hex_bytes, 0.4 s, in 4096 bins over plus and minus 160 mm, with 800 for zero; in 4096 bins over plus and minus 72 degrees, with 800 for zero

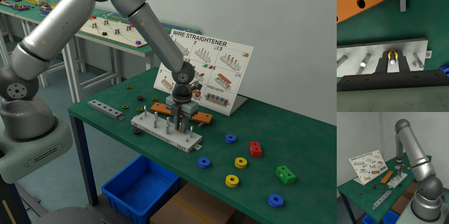R 53 590 813, 0 100 0, 78 0 -62, 21. Base. Camera 627, 1 54 84, 100 -1 0

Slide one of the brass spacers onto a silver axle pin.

80180382E800800800A78800800800
